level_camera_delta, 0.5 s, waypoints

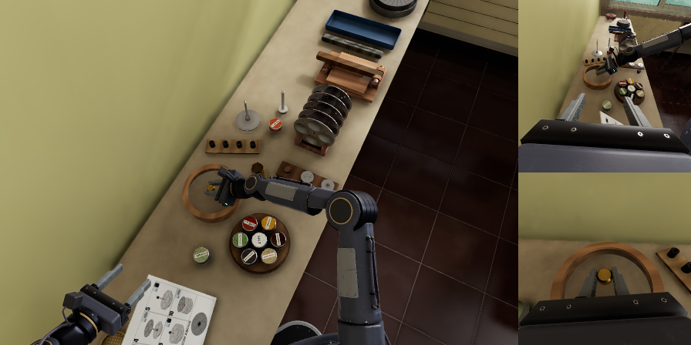R -232 1049 450, -78 58 25, 31 0 95, 27. L -348 797 120, 37 54 75, 90 -1 -44, 71. Base. Camera 1138, -6 90 43, 100 6 0

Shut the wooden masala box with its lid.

R560430439500498500491 L500500500
